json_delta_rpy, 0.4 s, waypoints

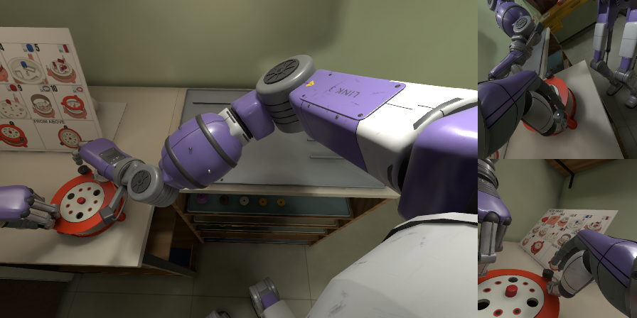R 511 150 75, 44 51 -74, 81 14 57, 30, tips 15 25 124, 24 70 126, 7 70 125, -10 40 66. L 436 266 65, 0 -2 -100, 25 97 -3, 14, tips 16 -31 124, 24 -60 125, 6 -60 125, -10 -43 56. Base. Head -29 60. Camera 130 -33 532, 44 -25 -86, -49 -87 0

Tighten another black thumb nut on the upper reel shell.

{"right": {"position": {"x": -0.2, "y": -1.2, "z": -5.3}, "rotation": {"roll": -0.1, "pitch": 0.3, "yaw": -0.1}, "grip": 0.48, "thumb": {"thumb_x": -3.2, "thumb_y": -15.9, "thumb_z": 0.3}, "index": {"index_x": 0.5, "index_y": -0.6, "index_z": 0.3}, "middle": {"middle_x": 0.0, "middle_y": -0.9, "middle_z": -0.1}, "ring": {"ring_x": 0.0, "ring_y": 0.0, "ring_z": 0.1}}, "left": {"rotation": {"roll": 0.0, "pitch": 0.1, "yaw": -51.3}, "grip": 0.01, "thumb": {"thumb_x": -3.1, "thumb_y": -10.6, "thumb_z": -3.0}, "index": {"index_x": -1.0, "index_y": 4.6, "index_z": -2.4}, "middle": {"middle_x": 0.0, "middle_y": 4.9, "middle_z": -2.0}, "ring": {"ring_x": 0.0, "ring_y": 0.0, "ring_z": -0.1}}, "base": {"forward": 0.0, "left": -0.4, "turn_left": 0.0}, "head": {"pan": 0.0, "tilt": -0.1}}
